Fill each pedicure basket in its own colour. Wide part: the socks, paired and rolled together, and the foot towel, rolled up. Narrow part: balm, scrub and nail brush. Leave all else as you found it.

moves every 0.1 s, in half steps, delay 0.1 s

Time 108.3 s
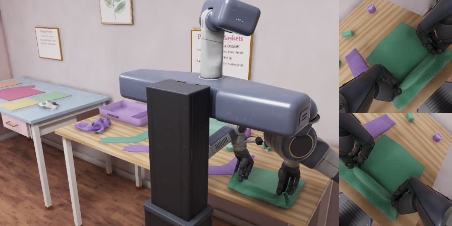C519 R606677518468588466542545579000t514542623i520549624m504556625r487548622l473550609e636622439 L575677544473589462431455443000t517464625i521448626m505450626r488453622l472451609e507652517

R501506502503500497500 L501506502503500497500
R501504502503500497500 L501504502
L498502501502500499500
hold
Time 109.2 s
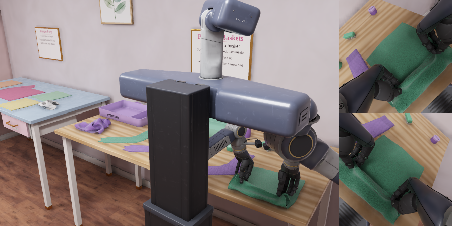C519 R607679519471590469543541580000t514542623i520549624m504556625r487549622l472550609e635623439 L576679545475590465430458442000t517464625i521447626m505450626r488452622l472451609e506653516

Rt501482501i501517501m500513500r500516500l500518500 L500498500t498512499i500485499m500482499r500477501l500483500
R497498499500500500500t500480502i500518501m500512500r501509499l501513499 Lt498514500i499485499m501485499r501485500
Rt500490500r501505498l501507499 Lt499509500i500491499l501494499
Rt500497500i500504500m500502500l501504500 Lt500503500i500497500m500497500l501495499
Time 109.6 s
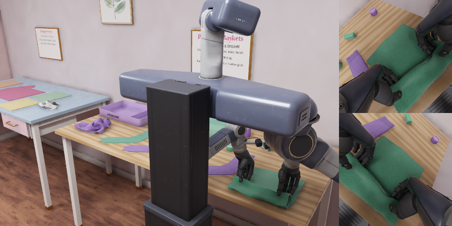C519 R607678520470590469543542580025t515527624i521566626m504568625r487566622l472568609e636622439 L576678545476590464430459442025t515473624i521433625m504433625r487431622l472433610e507653516

Ri500499500m500499500r500504500
hold
Ri500499500 Li500501500m500501500
hold
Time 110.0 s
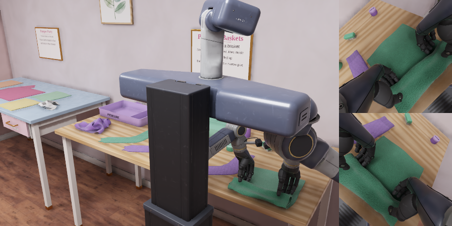C519 R607678520470590469543542580031t515524624i521569626m504570625r488570621l472572609e636622439 L576678545476590464430459442031t515476624i521430625m504430625r488430622l473428609e507653516

hold
hold
R500494500501500497500t500495500i500505500m500505500r500505500l500505500 L498494501504500499500t500505500i500495500m500495500r500494500l500495500
R503486501505500494500t500490500i500510500m500510500r500510500l500510500 L501486502507500496500t500510500i500490500m500490500r500490500l500492500
R503480503510500493500t500491500 L501480502510500493500
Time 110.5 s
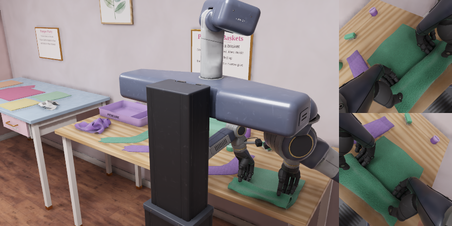C519 R607678520470590469543542580030t515524624i521569626m504569625r488570621l473572609e636622439 L576678545476590465430459442031t515476624i521431625m504431625r488430622l473428609e507653516

R501478502512500490500 L501478502512500490500l500494500
R497480497513500489500 L497480497512500490500
R493484492513500489500 L491484492513500489500
R488488489513500489500 L488488489513500489500
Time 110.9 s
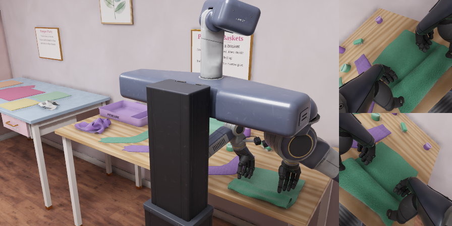C519 R608674520477595477546531583049t515515624i521579626m504579625r488580621l472582610e636621436 L577673546482595473428469438050t515486624i521421625m504421625r488421622l473418609e505653514

R488488487512500490500 L489490487513500489500
R488490487512500490500 L489490487512500490500
R490490488512500490500 L488490487512500490500
R490490488512500490500e499500484 L490490488512500490500
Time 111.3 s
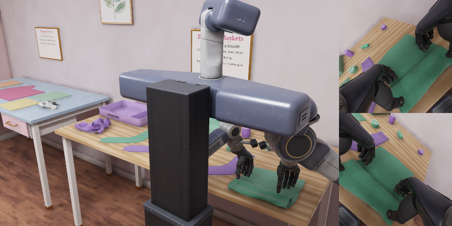C519 R606671518484598486548520586050t515514624i521579626m504579625r488580621l472582610e635623431 L575671544490598482426481436050t515486624i521421625m504421625r488421622l473418609e499655508

R491490490510500491500 L491492490510500493500
R491492492506500494500 L494494494506500494500
R492496496505500496500 L494496495505500496500
R497498497
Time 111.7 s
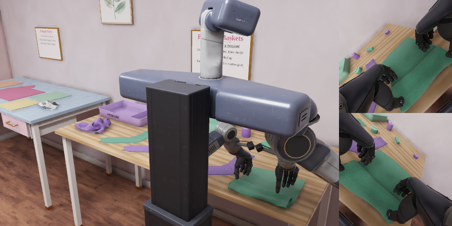C519 R605669517491599494549510587050t515514624i521579626m504579625r488580621l472582610e635623428 L573670542496599490425490435050t515486624i521421625m504421625r488420622l473418609e494655503

L497498499
hold
hold
hold
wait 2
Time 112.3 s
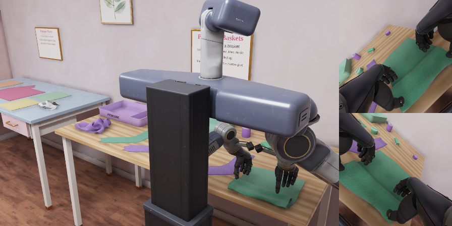C519 R604669516491599495549509587050t515514624i521579626m504579625r488580621l472582610e635624427 L573669542496600491425491435050t515486624i521421625m504421625r488420622l473418609e493655503

hold
R509498514t500506500i500495500m500495500r500495500l500496500 L508500512501500497500t500494500i500505500m500505500r500505500l500506500
R522500529501498497500 L521500527
R535502545503498497500i500494500m500495500r500495500 L535502543503500497500i500505500m500505500r500505500l500506500
R545502557505498496500t500504500i500496500m500496500r500496500l500496500e510488530 L545502555503498497500t500496500i500505500m500504500r500504500l500504500
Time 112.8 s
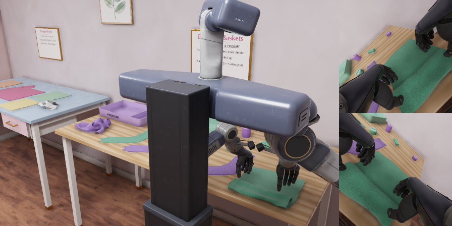C519 R608669521492600495548508587041t515519624i521575626m504575625r488575621l472579609e635623429 L576670546497600492425493435042t515481624i521425625m504425625r488425622l473423609e495655505

R547502563505498496500t500504499i500497499m500499499r500497500l500495500e512484536 L549502560503498497500i500502500m500501500
R547502563505498496500t500502500i500498500m500498500l500498500e508484537 L547502561505498494500t501490498i500505499m500502499
R547502563505498496500t500505499i500496499l500498500e506486538 L547502561505498494500t500498500i500502500m500501500
R549502560507498496500t501511498i500493499m500496500e504488539 L546502559505498494500t501491498i500506499m500503499
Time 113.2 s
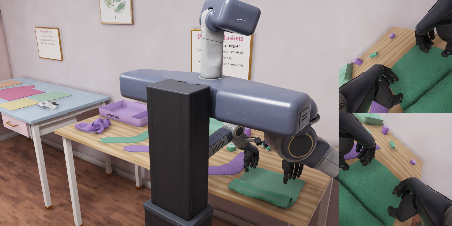C519 R619670535495600498547504588034t515523624i521571625m504573625r488572621l472575610e637620437 L587670559500600494425496433032t515475624i521429625m504428625r488428622l472426609e504653513

R546510559507498496500t500502500i500499500m500499500e501494535 L546510559506498494500t500501500i500500501m500500501
R545518555508498493500t499496501i500503501e496498535 L542520554508498493500t500503501i500498501m500500501
R532532540508498493500 L531532538508498493500i500496501
R518542524508500493500 L517540522508500493500i500498500
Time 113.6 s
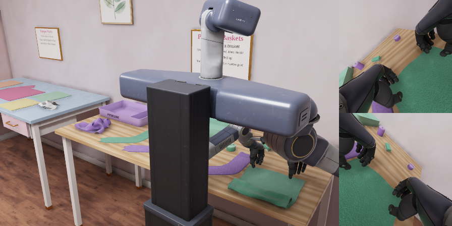C519 R629673548498600503545498589030t515525624i521570625m504571625r488572621l472574610e637618445 L597674572504600499426502432031t515475624i521430626m504428625r488428622l472426609e511651521

R505540509 L504538507
R499530503 L498530501
R499516498 L497516499
hold
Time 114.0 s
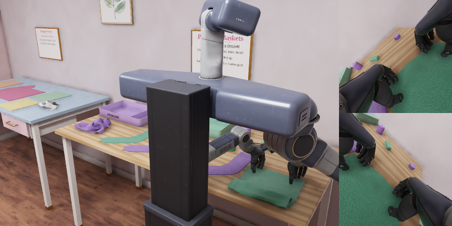C519 R631681550500600506545495589034t515522624i521571626m504571625r488572621l472574610e635622447 L599681574506600501426505433034t515477625i521429626m504428626r488428622l472426609e510651520

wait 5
L497498499
hold
hold
hold
R498502501 L500502500
R498506501 L500504500
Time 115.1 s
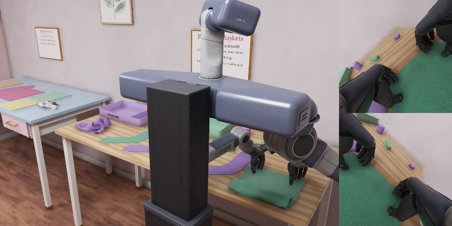C519 R631682550500600506545495589034t515522624i521571626m504571625r488572621l472574610e634622446 L599682574506600501426505433034t515477625i521429626m504428626r488428622l472426609e509651520

R497506499 L499506498
R497506499 L497506499
R497506499 L497508499
R500506500t501500500
